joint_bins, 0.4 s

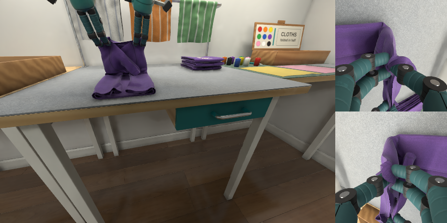R joints 111 48 -59 89 66 -82 -118, 669 -52 909, 50 15 -85, -86 0 -51, 0, tips 0 -7 145, 12 7 144, -12 6 147. L joints 112 51 -62 91 -113 79 63, 668 59 910, 51 -15 -84, 85 0 52, 0, tips 0 5 145, 12 -9 145, -12 -7 147. Torso joints 341. Base. Head -15 28. Camera 178 -24 889, 85 -23 -47, -26 -97 0

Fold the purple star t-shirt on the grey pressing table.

109 143 121 191 86 131 172 0 128 128 128 128 128 128 128 128 128 110 143 123 188 86 125 172 0 128 128 128 128 128 128 128 128 129 128 128 128 128 128 128
